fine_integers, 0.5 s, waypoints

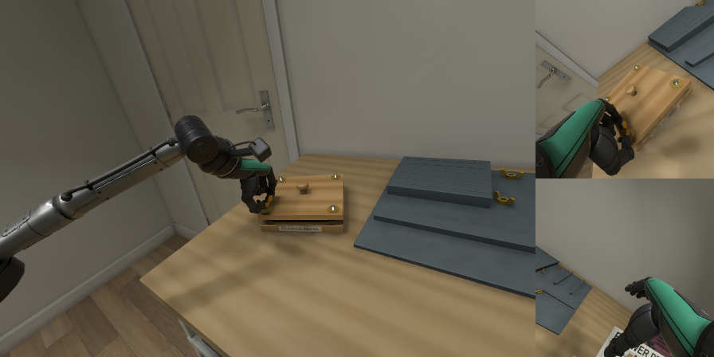R 449 -341 338, 43 0 -90, 90 0 43, 96, tips 15 -12 123, 21 106 124, 4 106 125, -13 107 122, -28 104 102. L 538 381 56, 2 0 -100, -99 -13 -2, 4, tips 18 -33 106, 18 -60 107, 6 -45 64, -10 -43 57, -21 -41 52. Base. Head 39 11. Camera 218 58 331, 67 62 -42, 60 -78 -20
44908,-34129,33811,19808,19729,4391,9600,1496,-1207,12305,2110,10566,12424,396,10633,12532,-1253,10669,12163,-2814,10436,10223,53789,38104,5566,-23504,20650,-240,417,1779,-3328,10578,1814,-6036,10694,624,-4453,6391,-962,-4253,5717,-2150,-4083,5230,0,0,0,6799,1927

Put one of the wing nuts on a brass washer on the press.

44877,-34128,33848,19809,19729,4391,9600,1492,-1200,12307,2112,10562,12425,393,10631,12533,-1256,10666,12164,-2816,10434,10224,53862,38152,5159,-23503,20664,-249,7,1760,-3551,10453,1811,-5736,10559,626,-4462,6393,-973,-4190,5733,-2095,-4006,5285,-16,24,1,6786,1931
